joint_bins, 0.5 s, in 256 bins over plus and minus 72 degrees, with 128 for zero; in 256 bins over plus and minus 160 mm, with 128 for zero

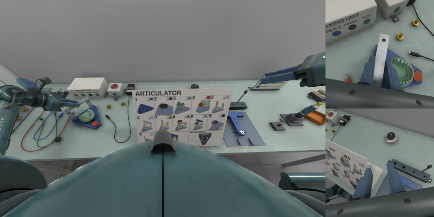R joints 96 99 -81 121 -68 61 -21, 408 -352 318, 53 46 -71, 65 -76 0, 30. L joints 6 50 14 87 -104 79 -48, 477 464 102, 49 -37 -79, -62 -79 -1, 19. Torso joints 460. Base. Head 0 52. Camera 104 0 540, 62 0 -79, 0 -100 0

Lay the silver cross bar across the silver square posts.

128 128 128 128 128 128 128 69 127 127 127 126 127 126 126 21 128 128 128 128 128 128
